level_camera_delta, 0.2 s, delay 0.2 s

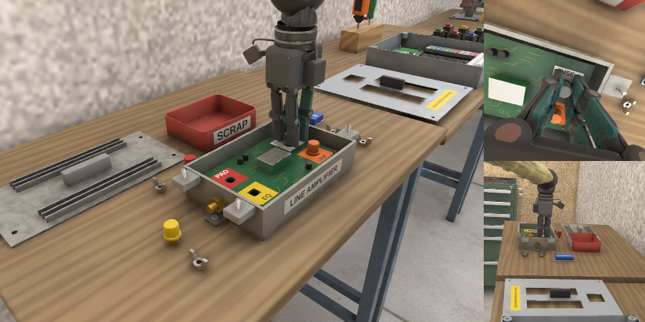R 79 296 579, 0 100 0, 68 0 74, 14. Camera 352, -1 52 85, 100 1 0

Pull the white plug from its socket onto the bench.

R502475501500500500486
